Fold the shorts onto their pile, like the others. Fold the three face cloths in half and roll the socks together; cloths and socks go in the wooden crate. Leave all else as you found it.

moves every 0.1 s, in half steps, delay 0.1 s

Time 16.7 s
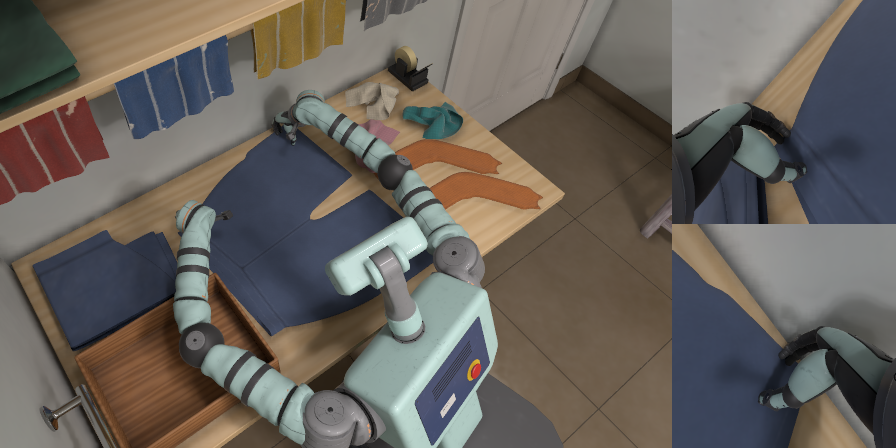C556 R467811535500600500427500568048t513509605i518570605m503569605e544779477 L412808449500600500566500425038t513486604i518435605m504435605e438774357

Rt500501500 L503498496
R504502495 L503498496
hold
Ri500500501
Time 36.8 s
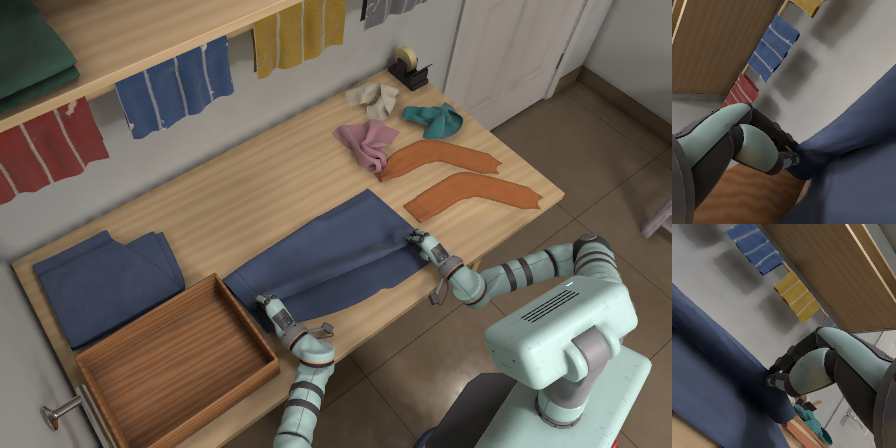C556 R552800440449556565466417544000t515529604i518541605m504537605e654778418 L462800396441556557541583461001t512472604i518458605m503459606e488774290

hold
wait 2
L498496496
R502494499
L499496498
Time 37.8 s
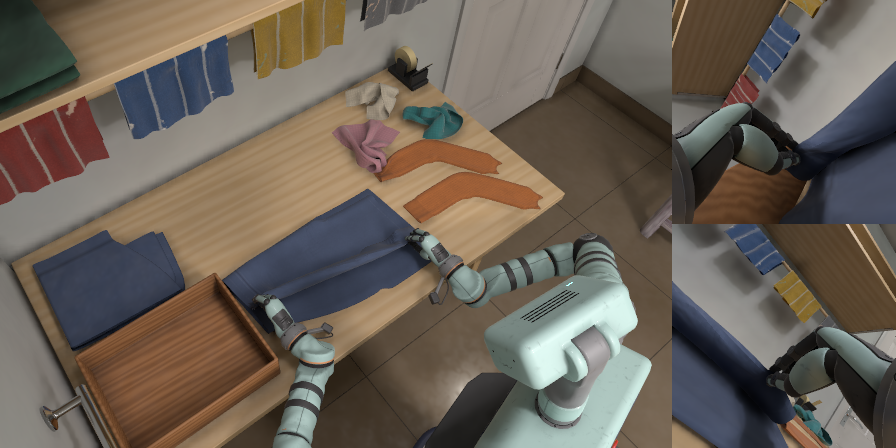C556 R553800441448555566466417543000t515529604i518541605m504537605e654778418 L462800396440556558540583461001t512472604i518458605m503458606e488774290

R518502482512500510500 L510504488e502502499
R518502479512500510500 L511506487
R519504481512500510500 L510506488
R514502484511498508500 L508506489
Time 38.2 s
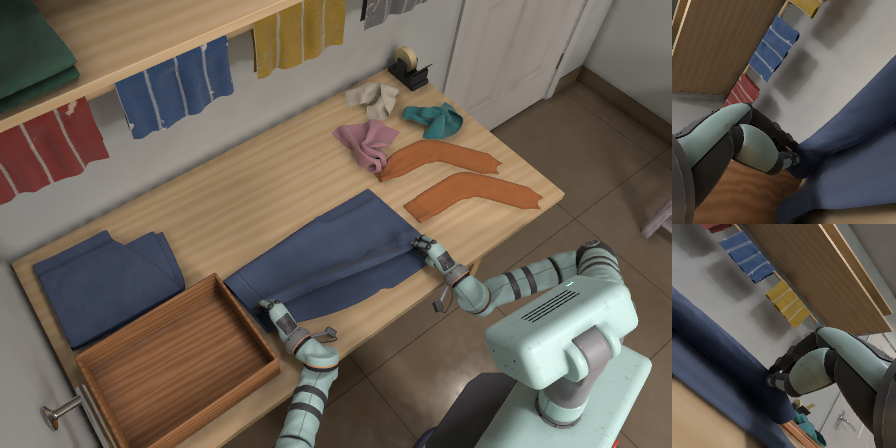C556 R556801437445546570471411536000t515529604i518541605m504537605e657781415 L464802394440556557541583461001t512472604i518458605m503458606e488775289

R508500489
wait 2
R502496499
Lt506464482
Rt502527488i498485492m501496496 Lt504472488i497517491m501507494
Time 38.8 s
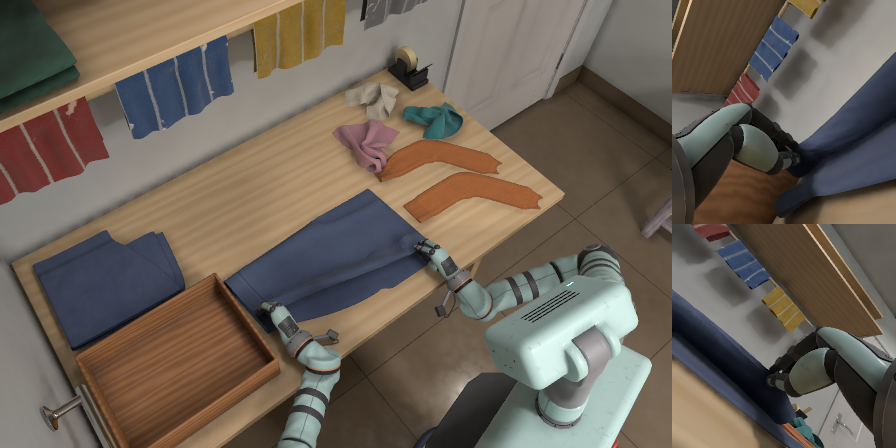C556 R557802435443542571473409533000t515529604i518541605m504537605e658782413 L465803393440556557541583461001t512472604i518458605m503458606e488776288

Rt499509496i499502498m500510500 Lt502490496i499500498m500495497
Rt498493500i500514500m499519500 Lt501505500i499486501m500486500
Rt498490500i500515500m498518500 Lt501508500i499486499m500487499
Rt498487501i500514500m498514500 Lt501511501i499485499m500487500
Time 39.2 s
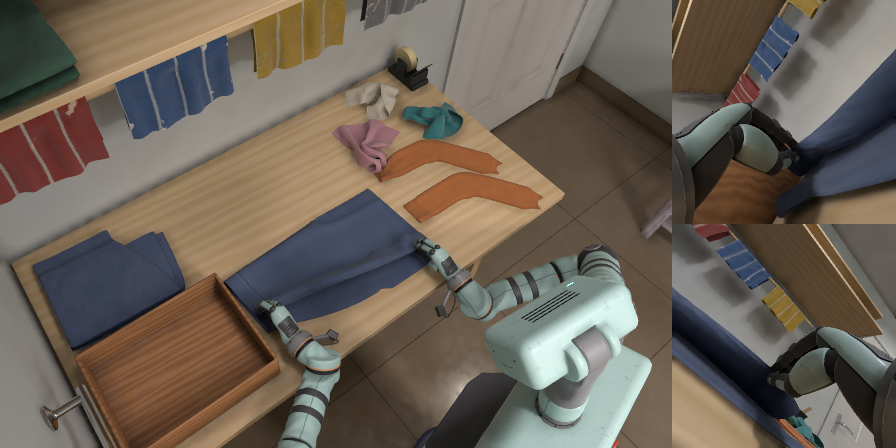C556 R557802435443542571473409533003t514530603i518547605m505546605e658782413 L465803393440556557541583461006t512471604i518453606m503452605e488776288

Rt499494500i500507500m499506500 Lt500506500i500493499m500494499
Rt500498500i500502500m500501500 Lt500502500i500498500m500498500
Lm500501500
hold
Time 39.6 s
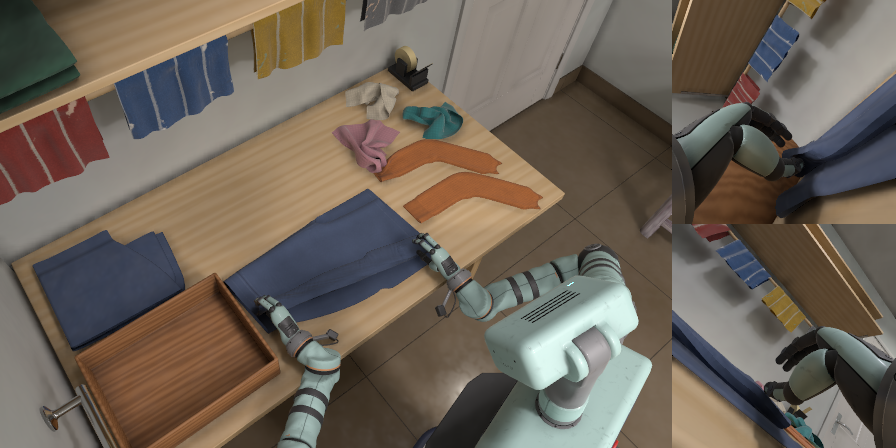C556 R557802435443542571473409533026t513520604i518559605m503558605e658782413 L465803393440556557541583461026t513480604i517441605m503441605e488776288

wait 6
R501486497495500496500t500505500i500496500m500496500 L503488496495500496500t500496500i500504500m500504500
R502476495488500490500 L505478497494500492500
R502472495485498488500i500496500m500496500 L508472498490500489500t500496500i500504500m500504500
R500472496484496486500t500504500i500496500m500496500 L508472498489500488500t500496500i500504500m500505500
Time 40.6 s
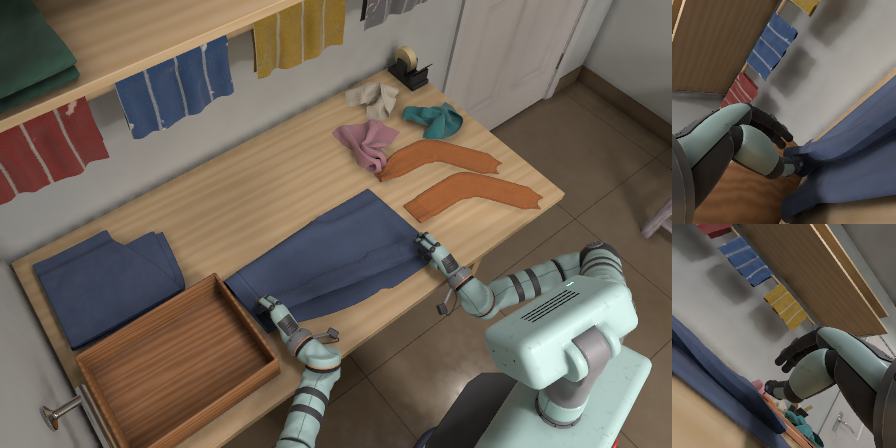C556 R558799435445548569470412537020t513523604i518556605m503555605e659780414 L465801393442559555543581459021t513478604i517444605m503444605e487775287

R498472496481496485500i500496500m500496500e499468523 L508474498488500486500i500504500
R496474497480498483500t500503500i500496500m500496500e495466525 L507474501485500485500t500497500i500504500m500505500
R496478497479496482500t500503500i500495500m500496500 L505480502485500483500t500497500i500504500m500505500
R494484497478496480500t500503500i500495500m500496500 L506486503484500481500t500496500i500504500m500505500
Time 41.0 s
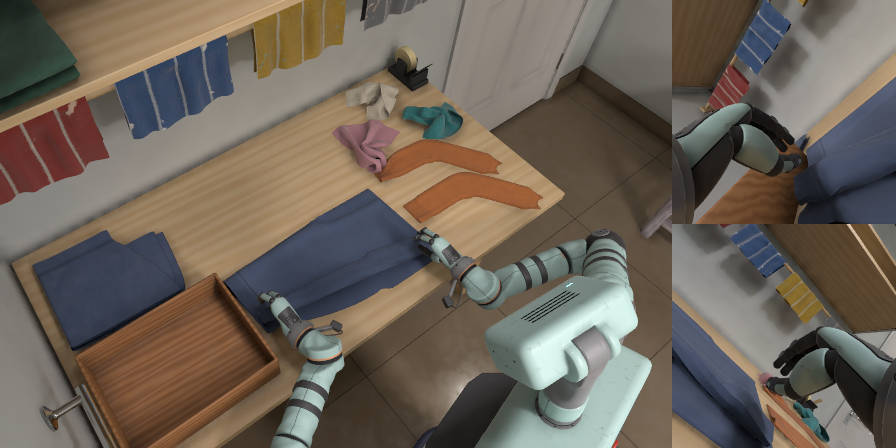C556 R557795435450563559459422548012t513527604i518551605m503551605e660773419 L467796393448570549551571451012t513474604i517449605m503449605e485770288

R489492501477496478500t500504500i500495500m500496500 L505492506482498482500t500496500i500504500m500505500e491474521
R483496507477494478500t500504500i500495500m500496500 L503496510481498481500t500496500i500505500m500505500
R477500512476492476500t500504500i500495500m500496500 L500500513480500479500t500496500i500505500m500504500
R474504516476492476500t500504500m500496500 L501502515483500480500t500496500i500505500
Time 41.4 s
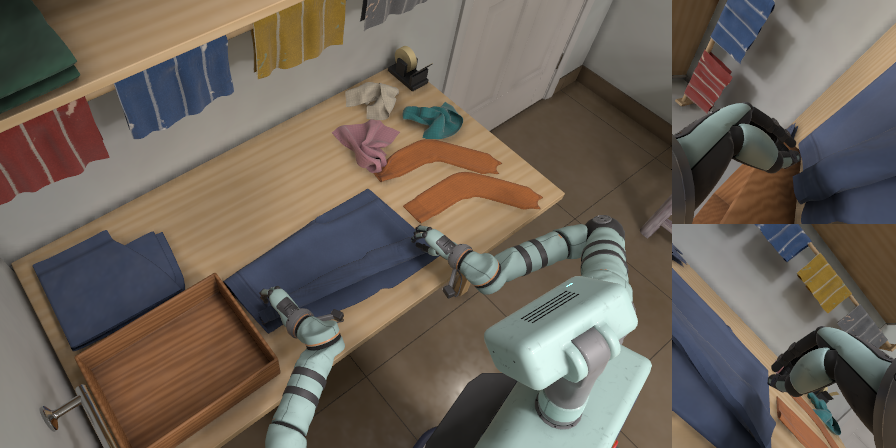C556 R555794435460580545446439558002t513531604i518546606m503546605e657766424 L468795394459583538561556443002t513470604i517454605m503456605e483765291

R475506517477494478500t500504500m500497500e466466525 L500504513483498480500t500496500
R476508515478494480500t500504500e465470523 L499504512483498480500t500496500
R480508510478494480500t500508497i499493497m500498499 L503506510484500481500t500496498i500504498m500502499
R485512506481494481500t502519492i498485494m500494497 L504510507485500483500t501485494i499511495m501505497
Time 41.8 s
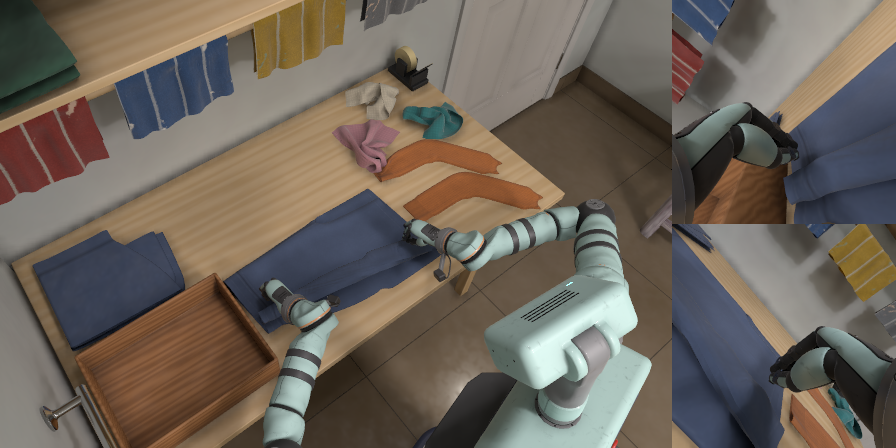C556 R550796439472592528434461564000t513534605i518543606m503542605e650759430 L468797398473593525568537437000t513466605i518457606m503458605e484760298

R490520503485494485500t501513495i499490496m500496498 L502518504486500487500t501492497i499507498m500503499
R496530500489496488500t501503499i499496499m500499500 L503528501490500489500t501497499i500503499m500501500
R498534496490496489500t501500500i499500500m500500501 L502534499493500490500
R498532496494496492500 L502532499494500492500i500504499m500502500
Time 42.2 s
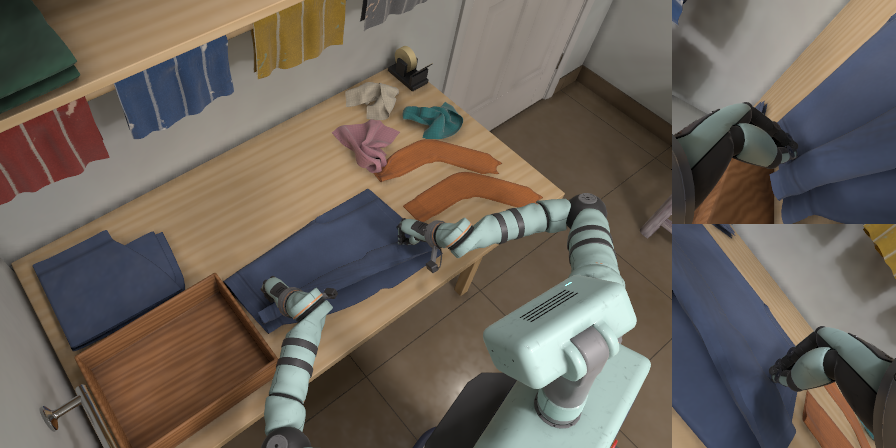C556 R547802439483597516428477565000t511536604i518540605m503541605e645758432 L469802399483597515572523434000t512465604i518458605m503459605e485759302

R499520498495498496500t501504499i500497499m500499500 L503518496495500496500t502485494i498511495m501505497
Rt502516494i498488495m501495497 Lt504474487i497519490m501509495
Rt505527486i497480490m501491495 L501496497t505469482i498523487m501511494
Rt506532481i495478487m501489493
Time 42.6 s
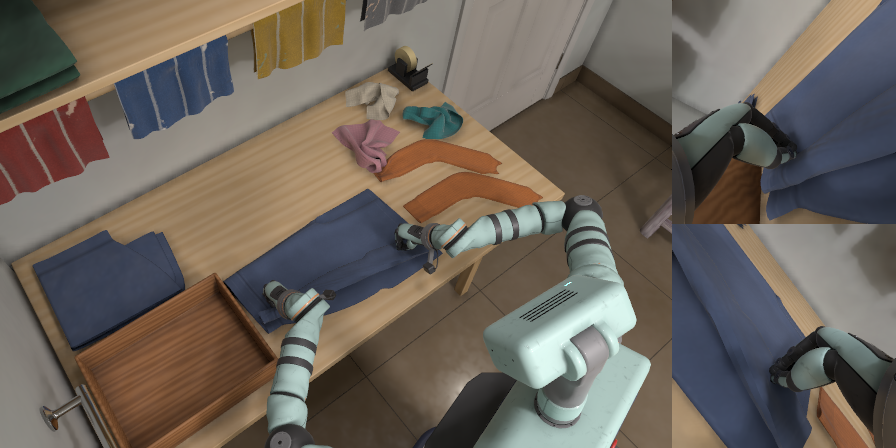C556 R547807439487599511426483565000t512536604i519540605m503540605e644759431 L470807399487598511572517433000t511464604i516459605m504461604e486761303

R501496497 Lm501509494
R503498494 L503498492
R505500488 L506500486e495498491
R506500486 L508502480e494498488
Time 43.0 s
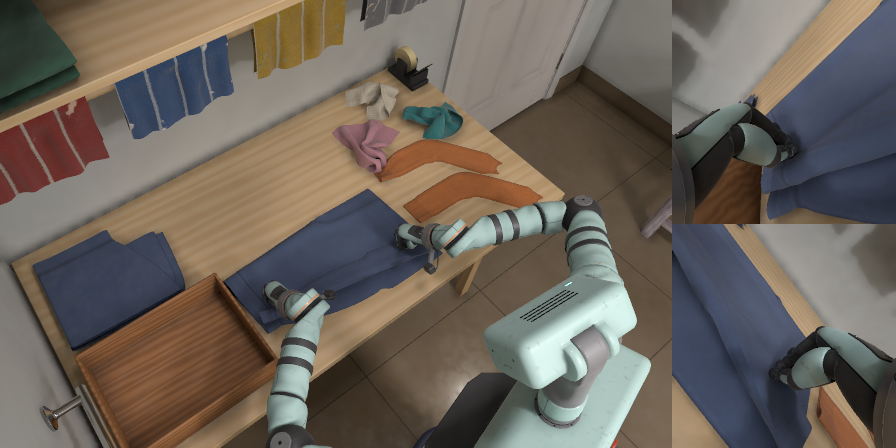C556 R547807439487598511426483565000t511540603i518536603m504540605e644759431 L470807399487598511572518433000t511461602i518462604m503462604e486761303

R507500483 L509500477
R509500479 L510500477
R511498478 L510498477
R511496478 L512498476
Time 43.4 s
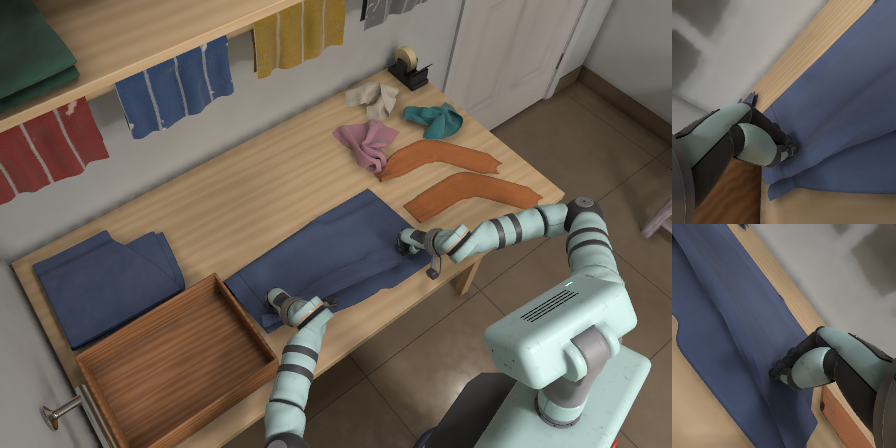C556 R549808436487598511426483565000t511540603i518536603m504540605e646760431 L472808394486598512572518433000t511460602i518462604m503462604e485761299

R512498476 L512498476
R512498471 L512498476
R514498470 L512498476
R514498470 L510498477
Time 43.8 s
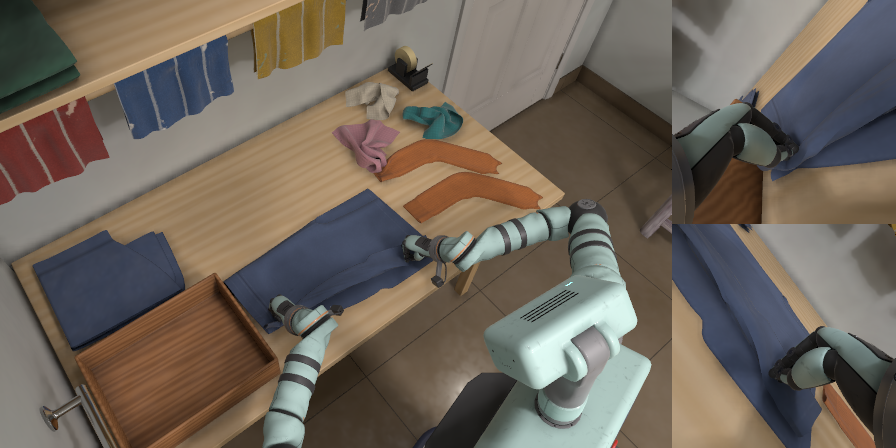C556 R552808431487598511426482565000t511540603i518536603m504540605e647761430 L474808390486598512572518433000t511460602i518462604m503462604e483762295

R514496470 L509498479
R514496470 L510498481
R516498471 L509498482
R515498472 L507498483
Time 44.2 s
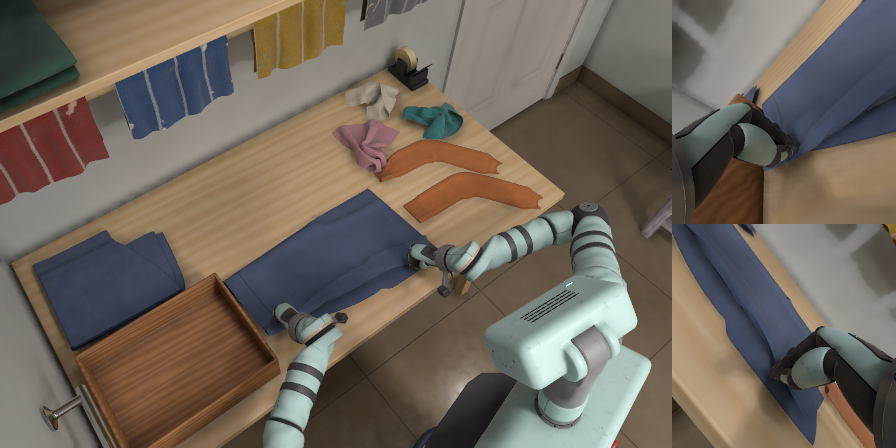C556 R555808424487598512426482565000t511540603i518536603m504540605e649762429 L477808385487598512572518433000t511460602i518462604m503462604e482763291

R513496473e500502500 L509496486
R512496476t503511495i499496498m499497498 L508496489
R509496479t502507497i500498499m499498499 L506498490
R506498486t501503498i501500500m499500499 L503498492
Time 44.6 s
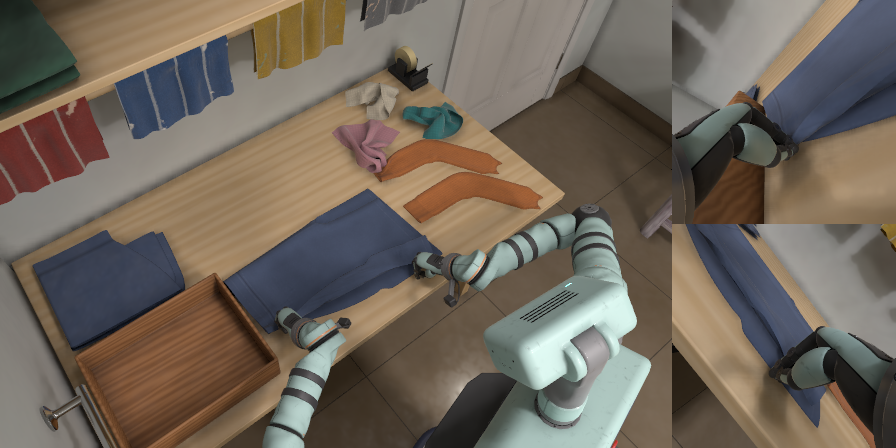C556 R558808419487598511426482565000t511540603i518537604m504540605e650763428 L478808383487598512572518433000t511460602i518462604m503462604e482764289

Rt500498500i501502501m500501501
Rt500497501i500502501
Rt500499500
Rt500499500 Lt506474485i498517490m501507495
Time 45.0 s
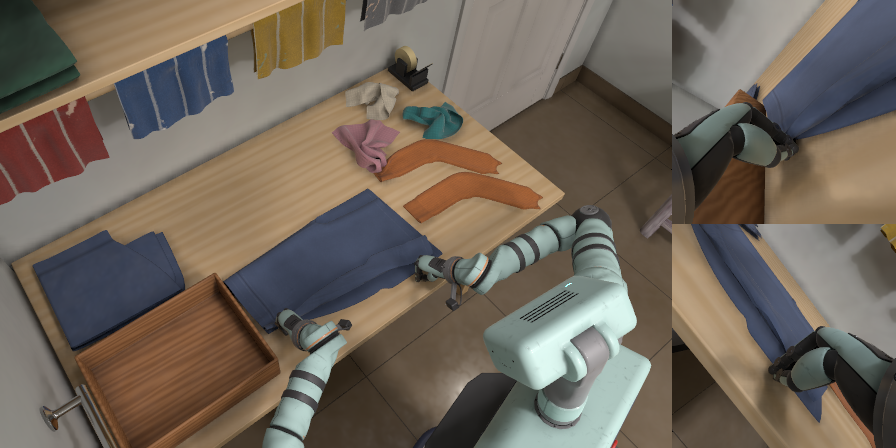C556 R558808417487598511426483565000t511538603i520541605m503542606e650764428 L478808382487598512572518433000t511460602i518462604m503462604e482764288

Lt505479488i498514492m501506496
R500492500 L503492501t503486492i499509495m500504498
R494478505 L508478507499504498500t501493496i500504498m499501499e498484510
R487466514498502496500 L515466512498508496500t500502499i502499500m498498501e497476515
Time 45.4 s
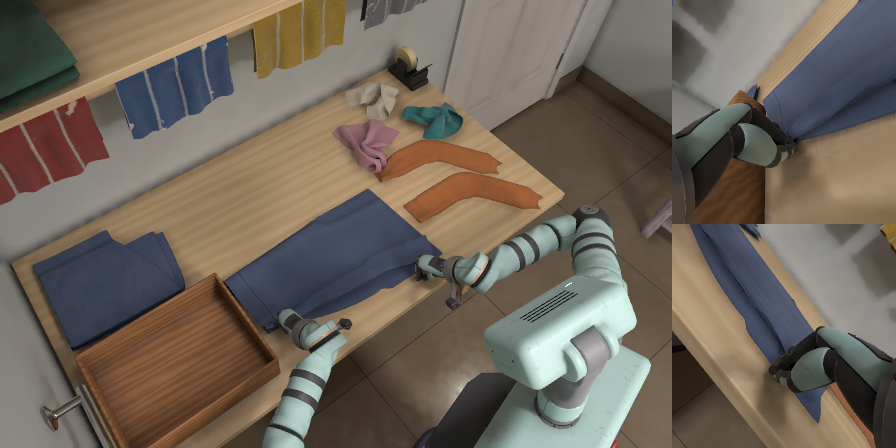C556 R558807418487598511426483565000t511538603i519541605m503542606e650764428 L479807382487598511572517433000t511461602i517461604m503460604e482764289

R482464518497504495500 L521464518497510495500t500503500i502499501e498478522
R479468520498504496500 L526468527497510495500e501482529
R475480526498502496500 L532480535498508496500m500499501
R471492531496500497500 L538492543496506497500
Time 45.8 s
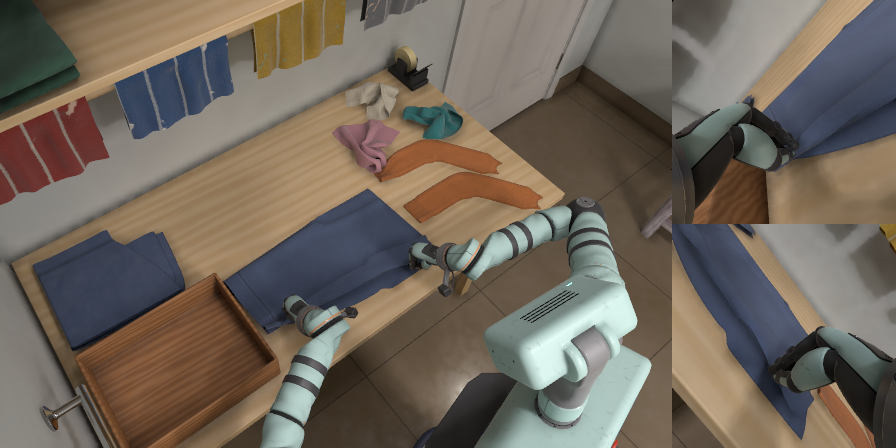C556 R554801423490599510427486567000t511538602i519541605m503542606e646760431 L484801388491599510568514427000t511463602i520458605m502459605e481759293

R467496533496500497500 L545498551496504497500
R468498535i501500500 L547498556498502496500
R471500531499500498500 L544500554498502496500
R474502527498500496500 L538502548499504498500
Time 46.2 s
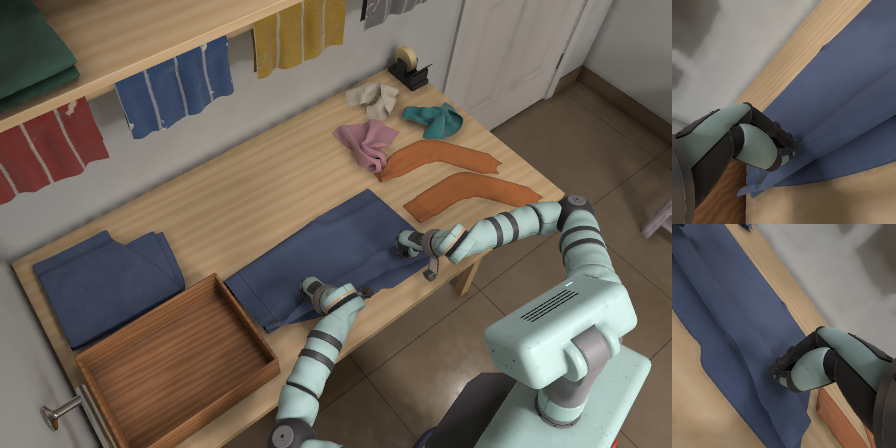C556 R547801430492599507427489567000t511538602i520541605m503542606e640760432 L494801400494600508566510425000t511464602i519459605m503458606e487759306

R479506520 L529506534499502498500i500501500
R487514514499500498500 L519512524499500498500
R493524508499500498500 L513524516499502498500m500501499
R496530505499500498500 L507530510499502498500t501499500
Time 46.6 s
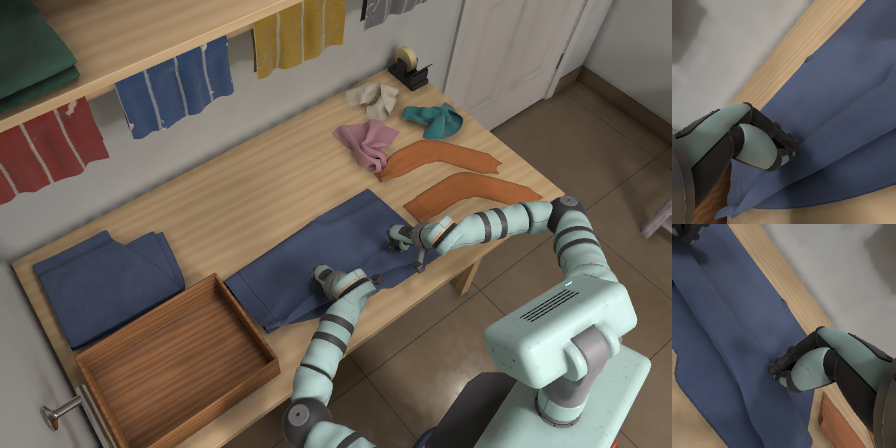C556 R543804435495600506426492567000t511538602i520540605m503542606e636761432 L499804408495600506565507424000t511464602i520459605m503458606e494760315

R498518501 L504520503i499502499m500503499
Rt501507497i498493497m500496498 Lt502486495i498510496m501506498e503496505
Rt503519491i497486493m501492496 Lt504475488i497517491m502510495
Rt505528483i495480488m502488493 Lt506472484i496517490m502511494
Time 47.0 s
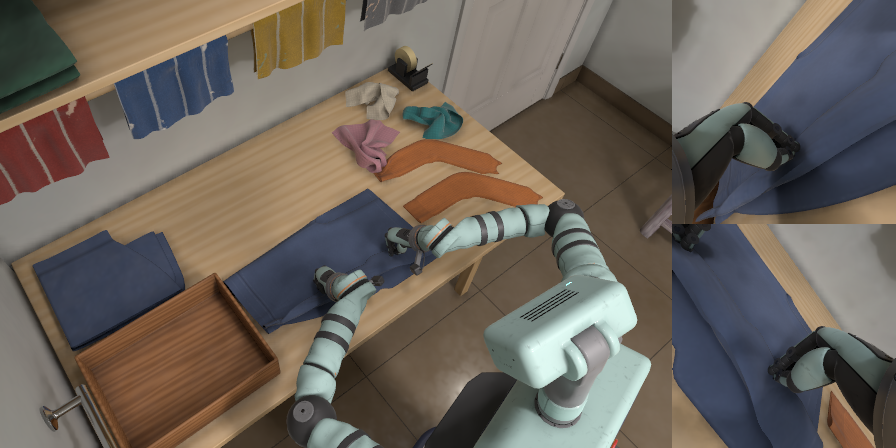C556 R542808436495600505426493567000t511539602i520537604m502541605e636764432 L500808409496600505565507424000t511461602i520464603m502460605e496761316

R499498498 Lt505475485i496514492m502511493
R499500498i499482489 L499502498i497516490m502512493
R501502497i498483489 Lt506477486
R501502497t506525484
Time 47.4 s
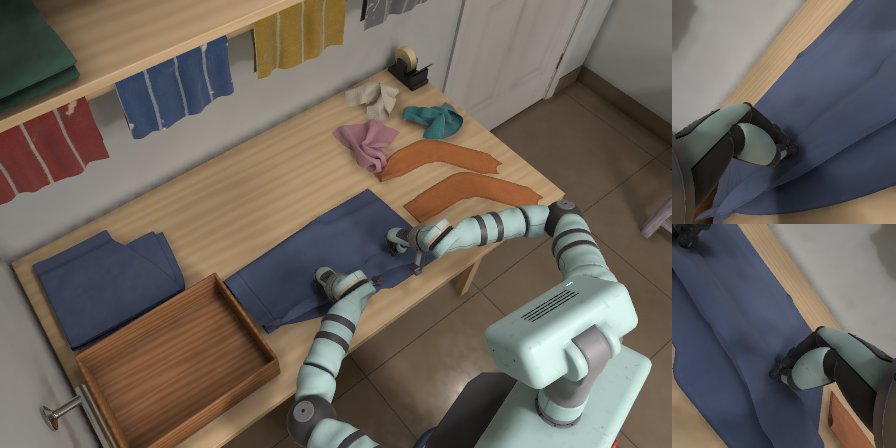C556 R542809436495600505426493567000t510542601i517535603m503541606e635764431 L500809409496600505565507424000t511456600i517465603m503459606e496761316

Rt507526485m502488493
R501498497
R501500497 Lm502513492
Rt506525484i497483489 L501498497
hold
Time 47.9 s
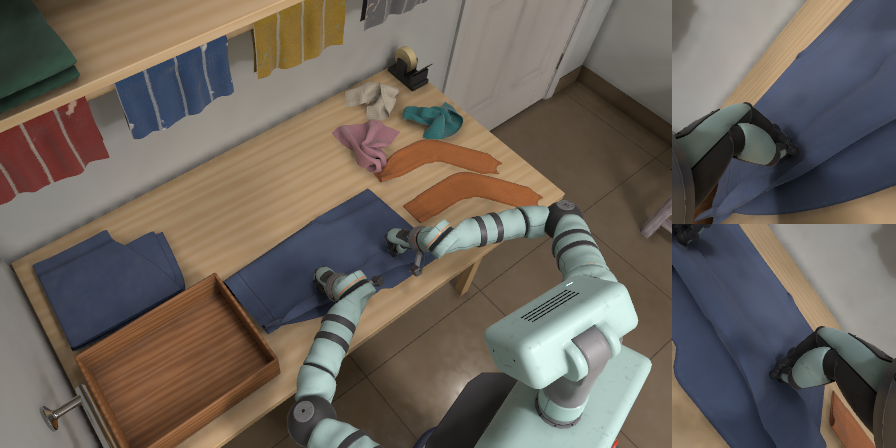C556 R542809436495600505426493567000t511543602i517534602m502541605e636764431 L500809409496600505565507424000t511455600i517466602m503460606e496761316

Rt506523485m502487493
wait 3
R505496488 L504496491
R509496479 L508496485
R510498477m501487492 L510498481
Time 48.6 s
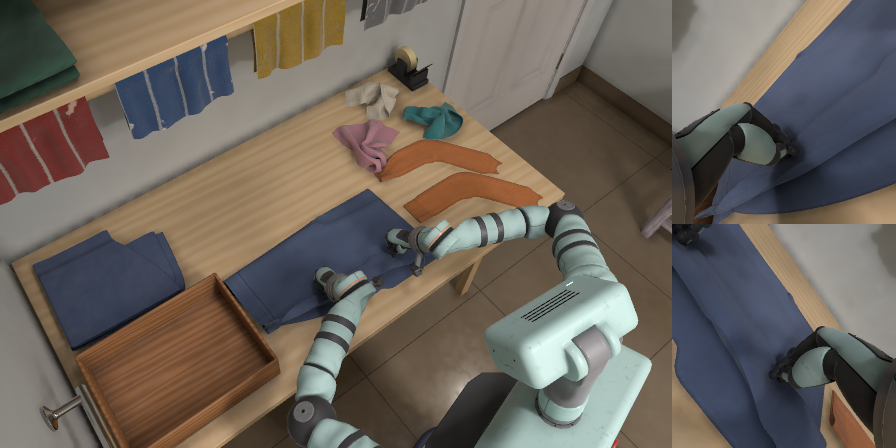C556 R543809435495600505426493567000t512545601i517534602m503541606e636764431 L500809408496600506565507424000t511455600i517466602m503459606e495761316

R510498477 L511498483
R511498478 L510498484
R511498478 L510498484
R511498478 L510498484
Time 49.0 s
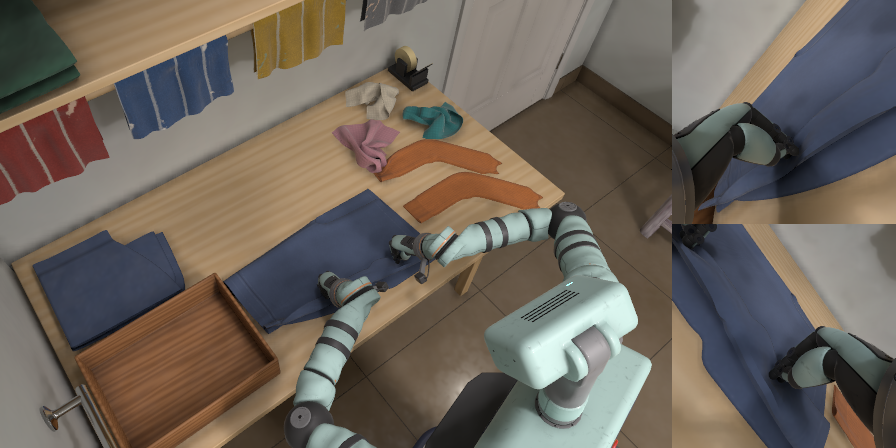C556 R545809431495600506426493567000t512545601i517534602m503541606e637765431 L502809405496600506565507424000t511455600i517466602m503459606e494763314

R513498477 L510496484
R512498476 L511496483
R511498478 L509498482
R511498478 L510498484
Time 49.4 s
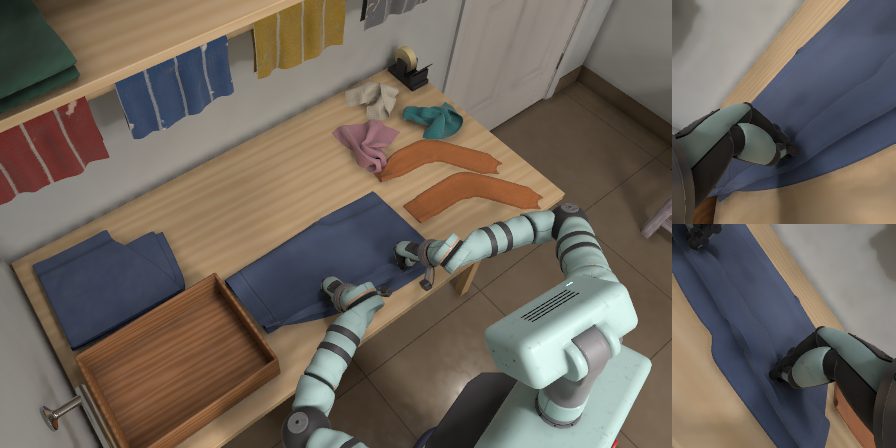C556 R547809426495600506426493567000t512545601i517534602m503541606e639766430 L505809402496600506565507424000t511455600i517466602m503460606e493764312

R509498479 L510498484
R506498486
hold
hold
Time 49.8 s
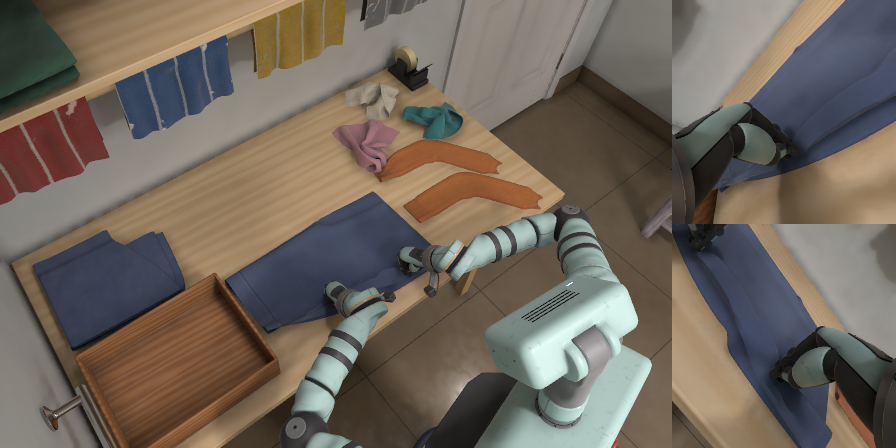C556 R549809423495600506426493567000t512545601i517534602m503541606e640766430 L506809399496600506565507424000t511455600i517466602m503460606e492765310

hold
R508498489 L506496490
R512498480 L510496484
R513498477 L510496481
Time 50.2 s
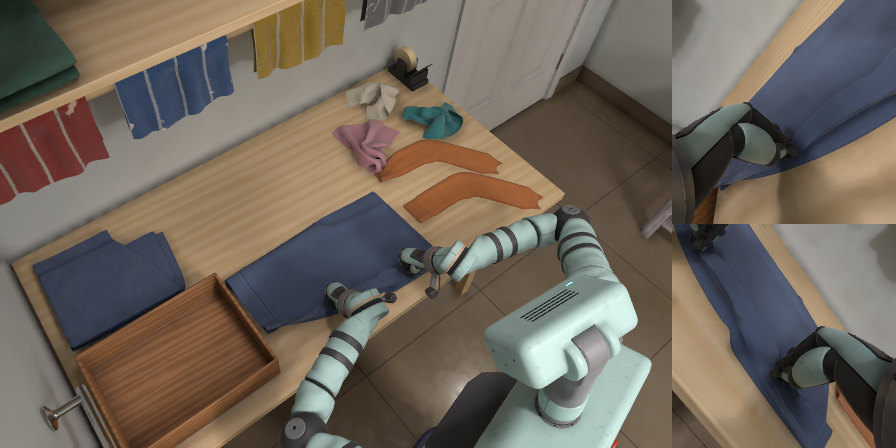C556 R550809421495600506426493567000t512545601i517534602m503541606e640766430 L507809398496600506565507424000t511455600i517466602m503460606e492765310

R513498477i497484490 L511498483
R513498477 L511498483
R514498479 L511498483
R514496479 L511496483
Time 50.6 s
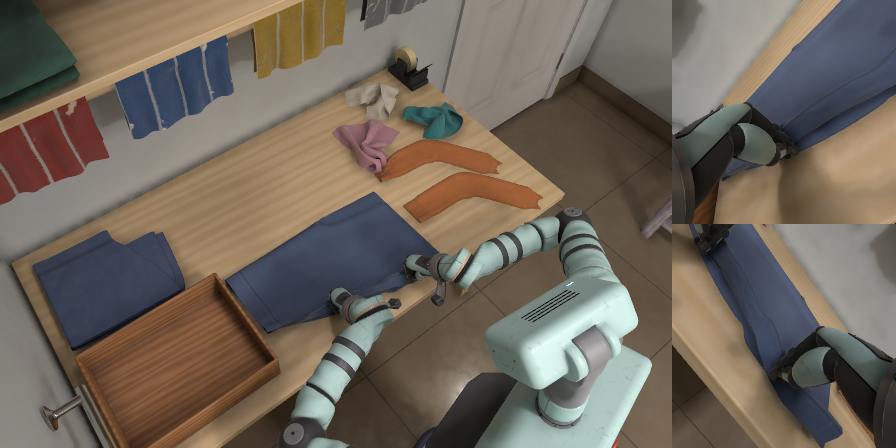C556 R553809417495600505426493567000t512545601i517534603m503541606e641768429 L509809395496600506565507424000t511455600i517466602m503460606e492766308

R513496477 L510496481e495498496
R513496477 L510498481
R512496480 L510498481
R512498480 L511496483
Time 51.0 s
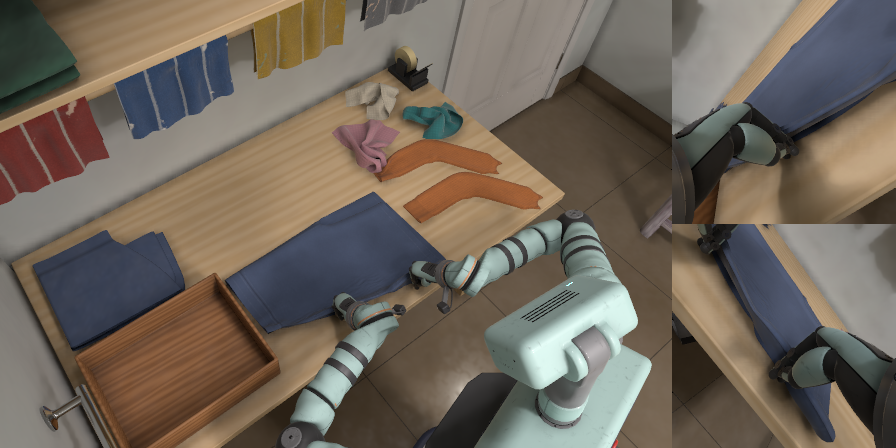C556 R556809413495600505426493567000t512545600i517534603m503541606e643769428 L512809391496600506565507424000t511455600i517466602m503460606e491766306

R512498480 L510496484
R509496486 L506498490
hold
L501496497
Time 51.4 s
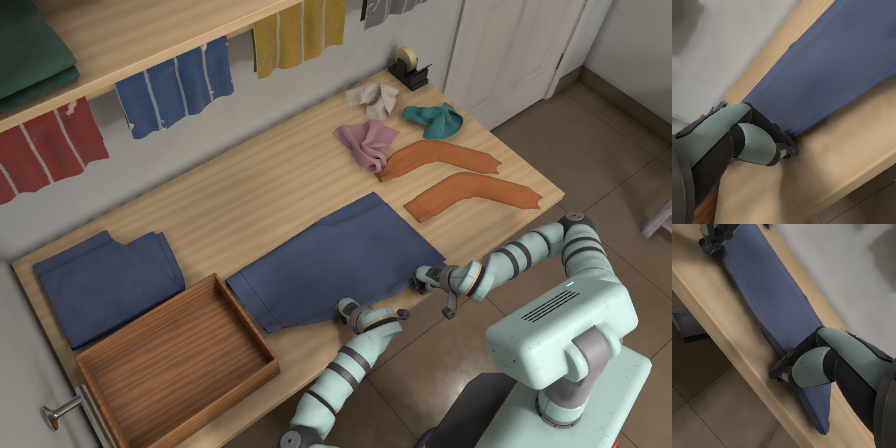C556 R558809409495600505426493567000t512545601i517534602m503541606e644770427 L513809389496600506565507424000t511455600i517466602m503460606e490767305

Lt503493497i499504497m501505496
Lt502497500i500501498m500503497
Lt501501502i501498499m500502498
R501486497t505519488i498487491m501490493 L502488495t500504503i500497500m500501499
R503466496498504501500t503502498i500502500m500502498e492482511 L503468489t499514504i501489502m500493500
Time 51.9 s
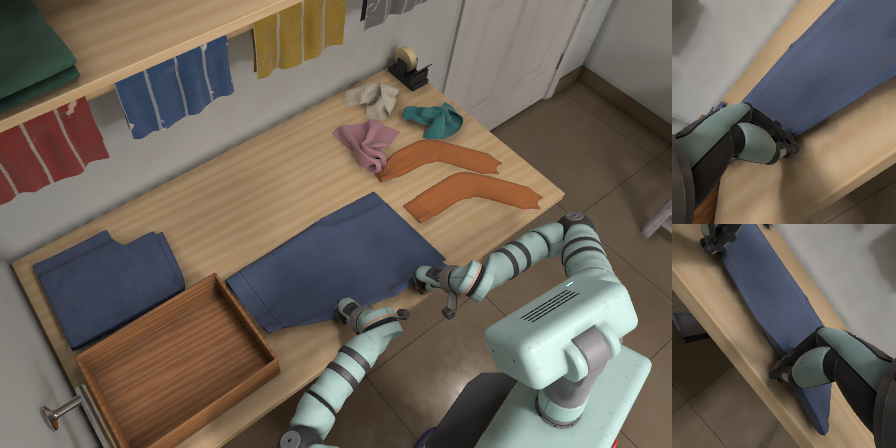C556 R558809410495600505426493567000t512545601i517534602m503541606e644770427 L513809389496600506565507424000t512455601i518464602m502458606e490767305

R503454496498506501500t501480504i501520504m500516500e489480513 L502456486t499525504i501477503m499482501
R500458496500504500500t502473504i501526503m500518500e490530489 L500456487498500501500t499530504i502474502m499479500
R499468507500506500500i501524504m500514500e496574462 L495460491i502480501m501487499
R496478522499508498500t503477503i500517502m501511500e495548473 L488464495t500515500i500489500m502491499
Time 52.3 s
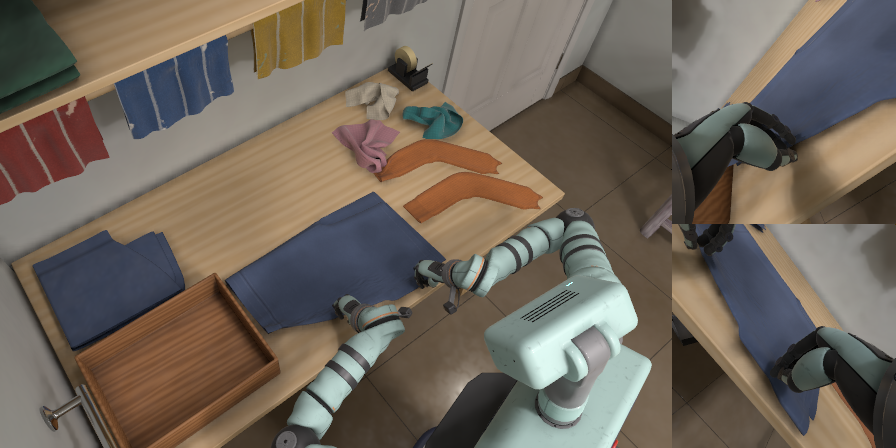C556 R558801409495600505428493569000t510538601i518543603m503553605e642770428 L513801387496600505564507424017t511473605i520445605m502443606e488764304

R487482540499506498500i500509500e491502500 L483468498
R476484558499506498500e488486511 L479470502499500498500t501503499i498497500
R466486574499506498500i500503500 L476472506i498499500m500499500
R460486584499506498500 L471474506497500499500i499500501
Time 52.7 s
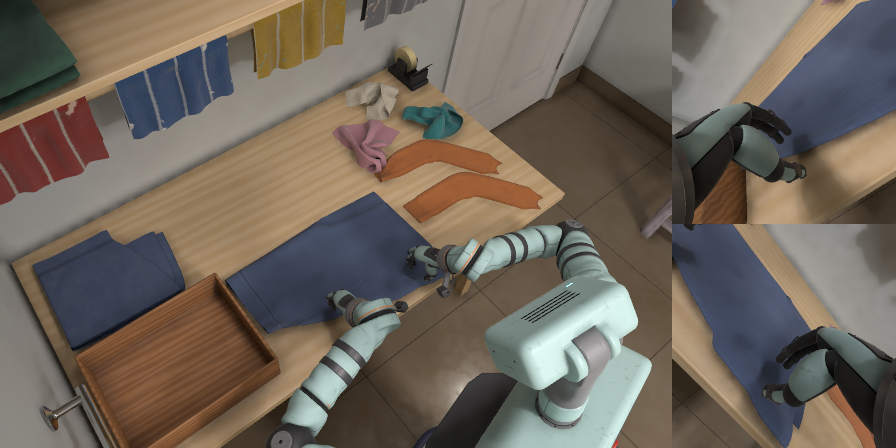C556 R555798418496600503432495573035t513516604i518563605m504563605e641774426 L510795387496600505565506424040t511487605i520434604m504434605e486760304

R460488591499506498500 L468476508t501500500
R458490592499506498500 L469478509499500498500
R459494587500506500500 L471482509t501500500i499501500
R465498575500504500500 L471484506499500498500
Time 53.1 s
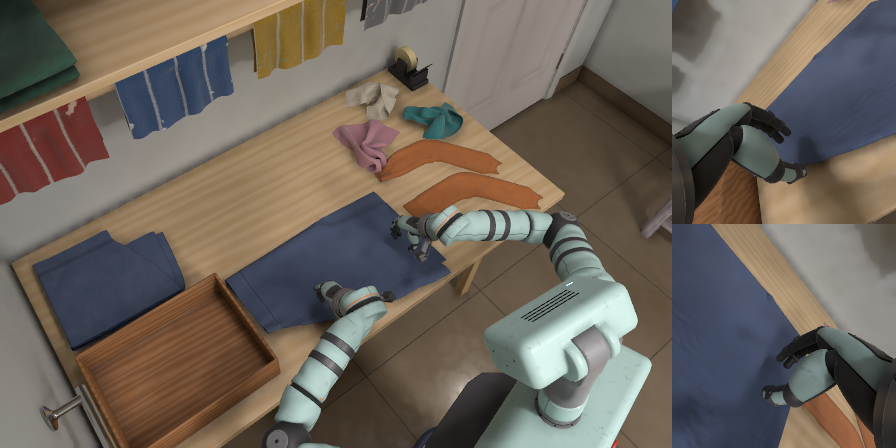C556 R546796439499600501435498576036t513515604i518563605m504564605e634771429 L503790389497600503565504424040t512487605i519434605m503434605e485756304

R469504566500504500500 L473484505
R473516557500504500500 L473486505497498499500
R477526550 L476488506
R478532545502502499500 L478490505499500498500
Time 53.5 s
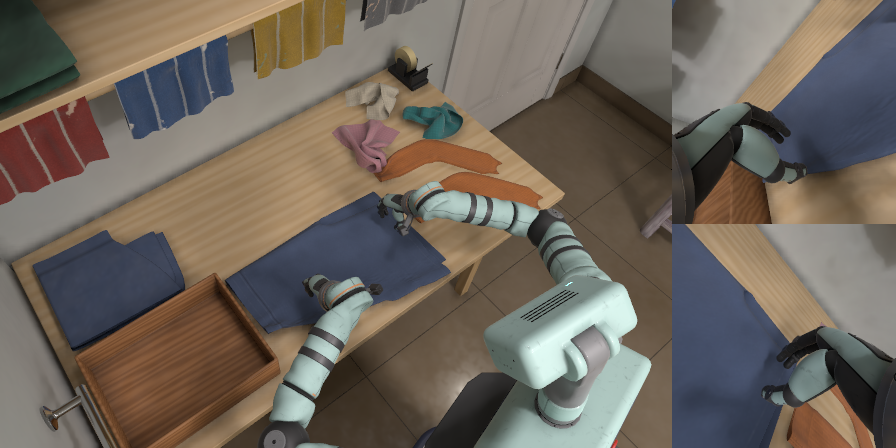C556 R539798454499600500438500578036t513515604i518563605m504564605e627770429 L497787391499600501565502424040t512487605i518434605m503434605e484754304

R480536540502504499500 L479492504
R483534532 L481492503499500498500
R489524522 L488494502
R496510509 L494496501
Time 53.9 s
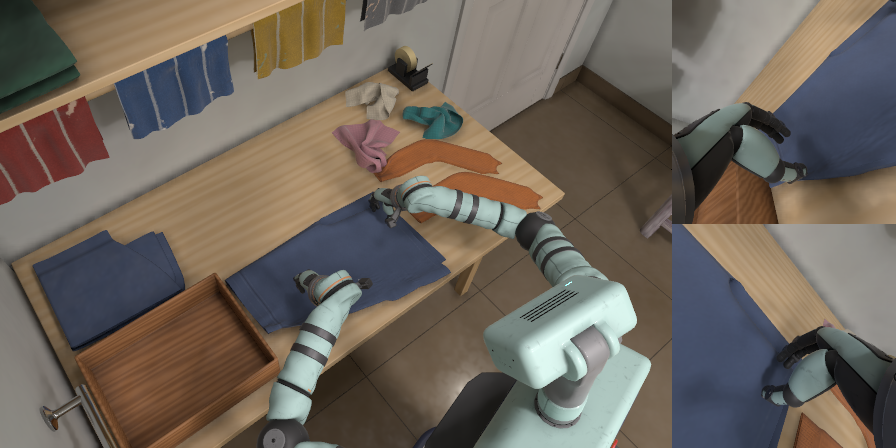C556 R535806464500600499439501579036t513515604i518563605m504564605e621772428 L492786393500600500565500424040t512487605i518434605m503434605e484752304

L499496498
hold
hold
hold
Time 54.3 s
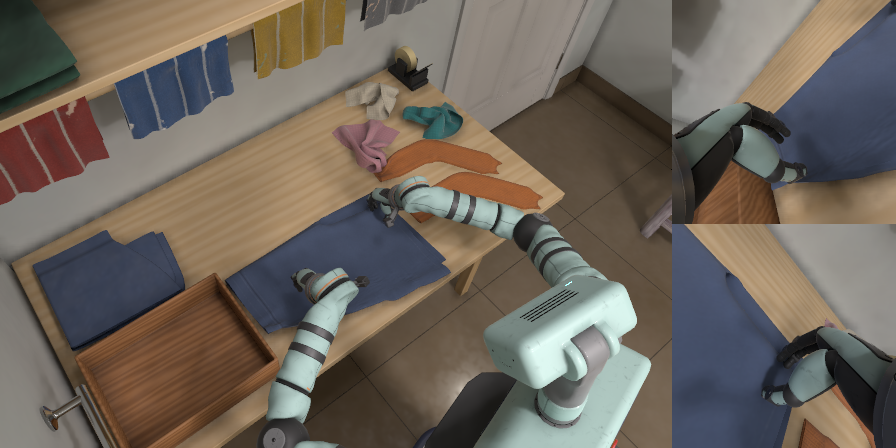C556 R534808466500600500439500579036t513515604i518563605m504564605e621773428 L491786393500600500565500424040t512487605i518434605m503434605e484752304

hold
R498496496
hold
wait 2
R501500497
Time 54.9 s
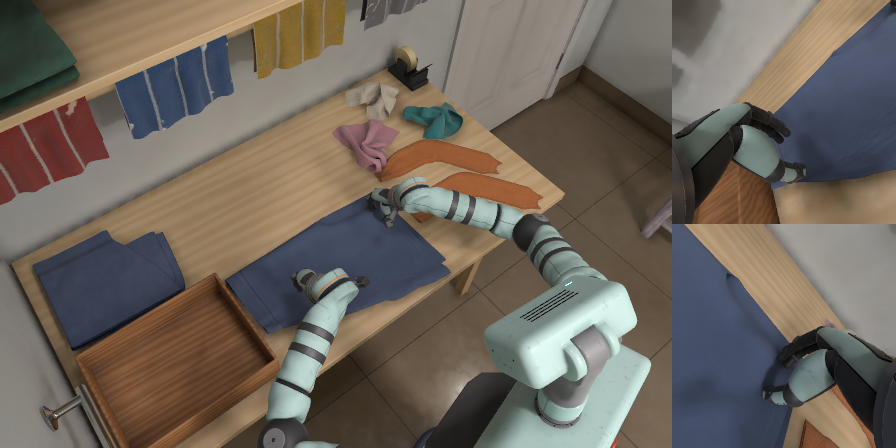C556 R534808465500600500439500579036t513515604i518563605m504564605e620773428 L491786393500600500565500424040t512487605i518434605m503434605e484752304

R501506497
R501506497
R501502497
R501500497
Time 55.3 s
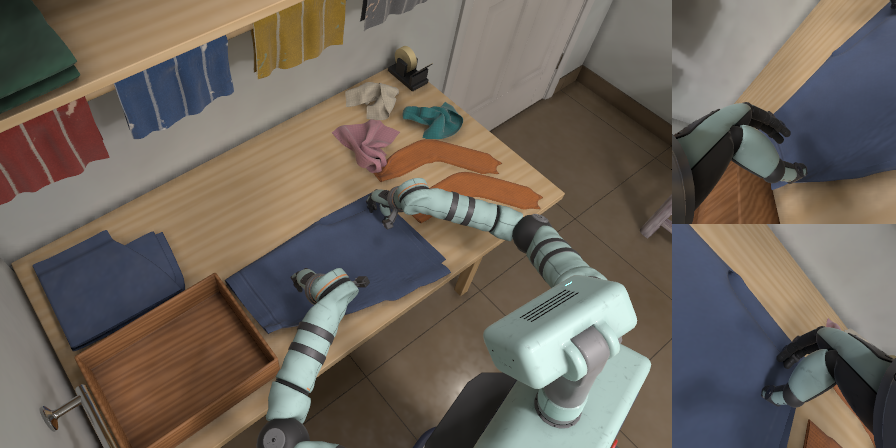C556 R534810465500600500439500579036t513515604i518563605m504564605e620773428 L491786393500600500565500424040t512487605i518434605m503434605e484752304

R501500497
R501500497
R501500497
hold
R501500497m499500500
Ri499500500
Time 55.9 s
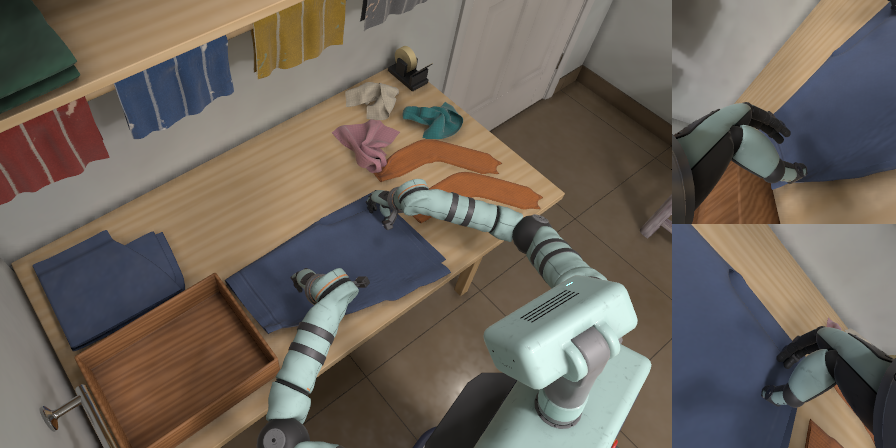C556 R534810465500600500439500579036t513515604i518563605m503564605e620774428 L491786393500600500565500424040t512487605i518434605m503434605e484752304

Rt500500501
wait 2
Rt500505500i500495500m500495500
Rt500506500
Rt500507500i501495500m501495500
Rt500506499i500495500m500495500
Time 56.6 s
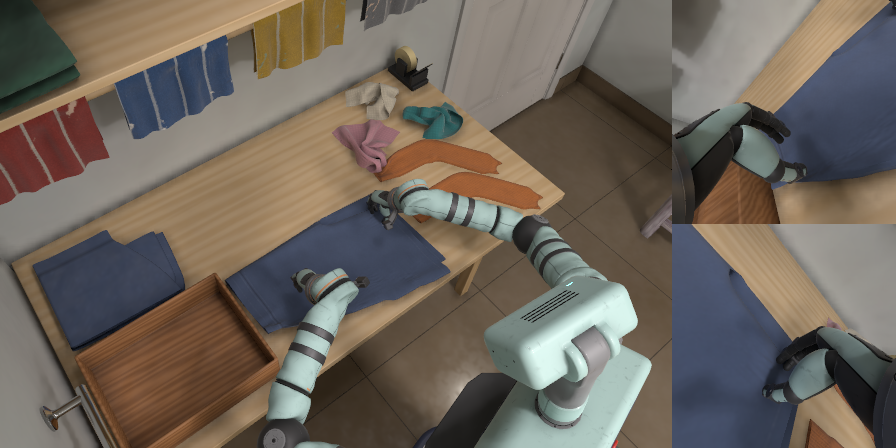C556 R534810465500600500439500579030t512518605i517560605m503560605e620774428 L491786393500600500565500424040t512487605i518434605m503434605e484752304

Rt500507499i500495500m500495500
Rt500507499i500494500m500495500
Ri500494500m500495500
Ri500494500m500495500
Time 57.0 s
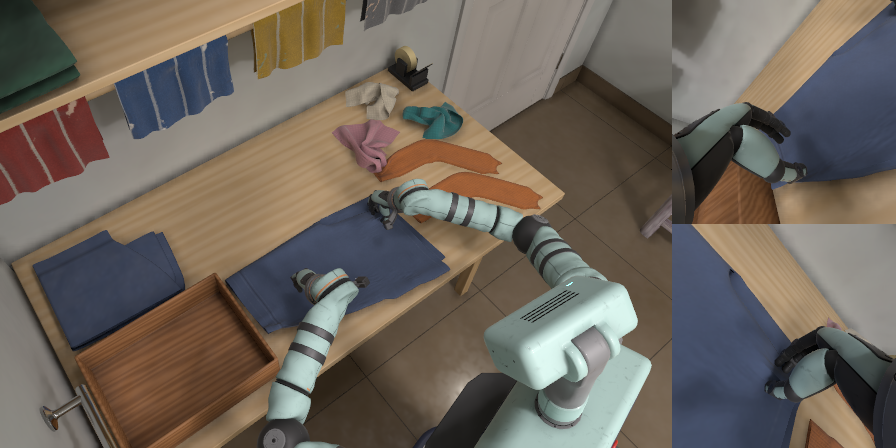C556 R534810465500600500439500579020t512523605i518555606m503555605e620774428 L491786393500600500565500424040t512487605i518434605m503434605e484752304

Rt500505500i500493500m500494500
Ri500492499m500494499
Rt500505500i500491499m500494499
R504500498t500502499i500496499m500493499
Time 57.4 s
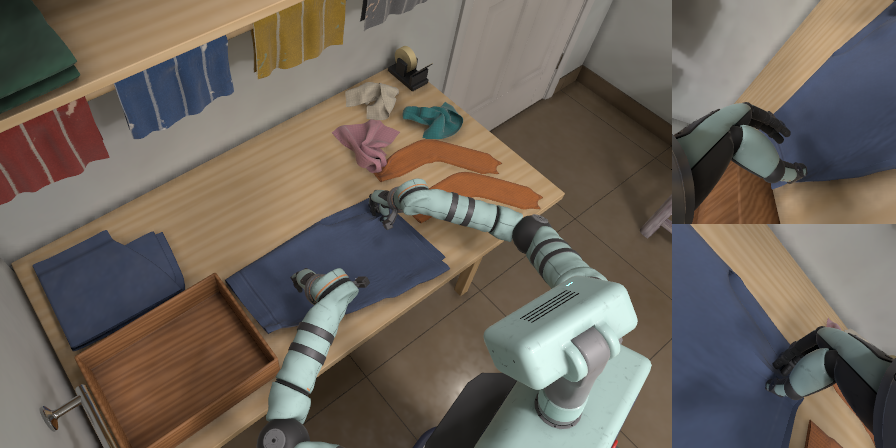C556 R534810465500600500439500579014t512524605i518550606m503551606e620773428 L491786393500600500565500424040t512487605i518434605m503434605e484752304

hold
Rm500493499
R501500497m500493499
Rt501507498i500494498m501497498
